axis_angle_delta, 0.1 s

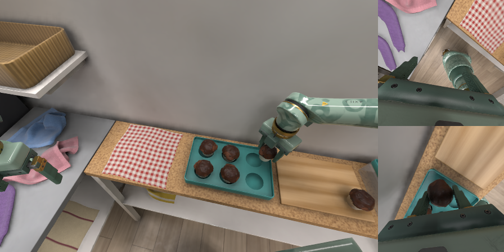R 412 -336 85, 0 0 -100, -91 -42 0, 55. L 342 330 225, 0 0 -100, 0 -100 0, 110. Base. Head -8 50. Camera 125 -11 623, 64 -9 -77, -15 -99 0

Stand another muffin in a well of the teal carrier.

right position: 0.7 2.3 0.0; rotation: 0.89 -0.45 -0.05 0.2; gripper: 5.4
left position: 0.0 0.0 0.0
base: 0.0 0.0 0.0
